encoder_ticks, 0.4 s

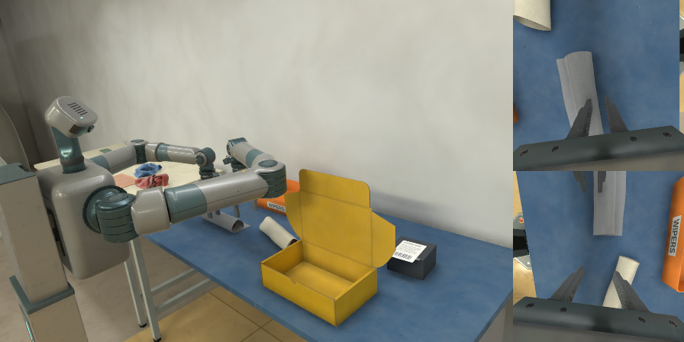R joints 91 23 -86 95 -89 94 -8, 615 -67 128, 0 0 -100, 99 -16 0, 70. L joints 89 34 -93 102 88 -86 -22, 601 149 64, 0 0 -100, -100 2 0, 30. Torso joints 622. Base. Camera -249 -1208 751, 61 73 -31, 74 -66 -11
3081,2311,1067,3133,1033,3116,1952,70,3058,2432,986,3213,3049,1068,1795,30,622,0,0,2048

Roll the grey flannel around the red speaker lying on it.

3081,2310,1067,3132,1033,3116,1951,70,3055,2403,992,3123,3053,1066,1734,30,622,0,0,2048
